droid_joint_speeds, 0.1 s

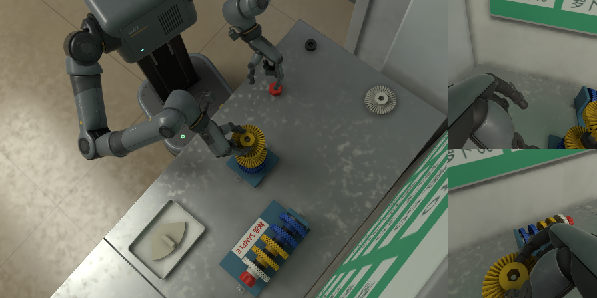R joints 46 37 -23 112 -140 82 -88, 578 10 249, 21 67 -71, 91 -39 -9, 24, tips 18 17 124, 26 69 125, 6 45 63, -14 43 56. L joints 30 89 -7 140 -116 78 -58, 467 164 264, 42 -52 -74, -71 -70 9, 37, tips 17 -10 124, 27 -83 125, 6 -44 74, -13 -40 67. Torso joints 581. Base. Camera 978 -137 1534, -31 7 -95, 55 82 -12

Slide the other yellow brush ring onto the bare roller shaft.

[-0.03, 0.00, -0.04, 0.01, -0.04, -0.04, 0.02, 0.92, 0.000, 0.000, 0.000, 0.000, 0.000, 0.000, 0.000, 0.000, 0.000, 0.000, 0.000, 0.000, -0.01, 0.01, 0.01, 0.00, 0.00, -0.01, 0.00, 0.62, 0.000, 0.000, 0.000, 0.000, 0.000, 0.000, 0.000, 0.000, 0.000, 0.000, 0.000, 0.000, 0.000, 0.000, 0.000, 0.00]
